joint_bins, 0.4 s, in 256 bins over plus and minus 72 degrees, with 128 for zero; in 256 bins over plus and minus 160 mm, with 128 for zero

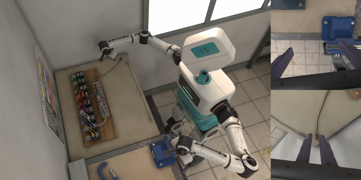R joints 73 73 -65 72 67 -112 -32, 381 -626 135, -29 -24 -93, 45 -89 9, 21. L joints 125 61 -101 108 112 -103 48, 399 300 281, 0 0 -100, 0 -100 0, 128. Torso joints 396. Base. Camera 742 540 1576, -22 -48 -85, -89 45 -2

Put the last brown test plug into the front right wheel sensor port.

118 122 117 114 116 131 110 41 128 128 128 128 128 128 128 255 128 128 128 128
